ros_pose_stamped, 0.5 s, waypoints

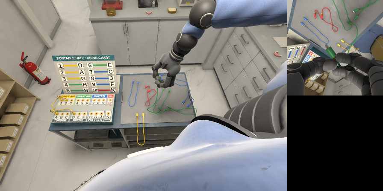R 482 -292 324, 10 33 -94, -98 -14 -16, 0, tips 0 -7 158, 15 10 160, -15 4 160. Base. Head -25 58. Camera 117 -38 902, 47 -22 -85, -43 -90 0
pose: {position: {x: 0.4825, y: -0.2921, z: 0.3236}, orientation: {x: -0.751, y: 0.636, z: 0.068, w: 0.162}}
gripper: {position: 0.0000}
thumb: {thumb_x: 0.0000, thumb_y: -0.0074, thumb_z: 0.1581}
index: {index_x: 0.0152, index_y: 0.0103, index_z: 0.1596}
middle: {middle_x: -0.0152, middle_y: 0.0038, middle_z: 0.1595}
base: {forward: 0.0000, left: 0.0000, turn_left: 0.000}
head: {pan: -0.441, tilt: 1.017}

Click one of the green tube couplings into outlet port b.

pose: {position: {x: 0.4797, y: -0.3089, z: 0.4946}, orientation: {x: -0.627, y: 0.723, z: 0.158, w: 0.244}}
thumb: {thumb_x: 0.0000, thumb_y: -0.0052, thumb_z: 0.1567}
index: {index_x: 0.0152, index_y: 0.0093, index_z: 0.1592}
middle: {middle_x: -0.0152, middle_y: 0.0024, middle_z: 0.1590}
head: {pan: -0.439, tilt: 1.017}
